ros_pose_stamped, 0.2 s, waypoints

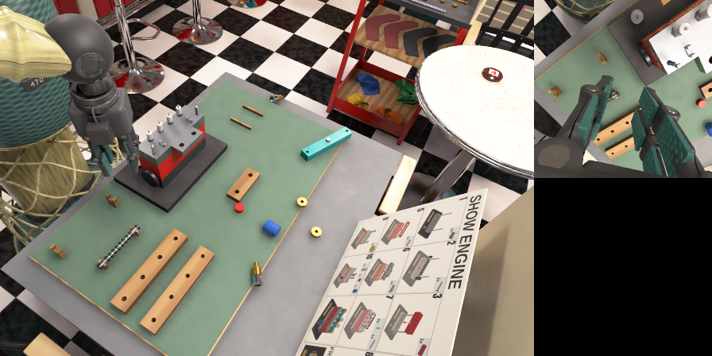R 551 -60 193, 0 1 -100, 73 68 1, 35. Base. Camera 970 -283 724, -27 54 -80, 82 56 10
pose: {position: {x: 0.5514, y: -0.0596, z: 0.1928}, orientation: {x: -0.400, y: -0.917, z: -0.004, w: 0.001}}
gripper: {position: 0.0350}
base: {forward: 0.0000, left: 0.0000, turn_left: 0.000}

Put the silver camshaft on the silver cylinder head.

pose: {position: {x: 0.5737, y: -0.1068, z: 0.1714}, orientation: {x: -0.560, y: -0.828, z: -0.001, w: -0.002}}
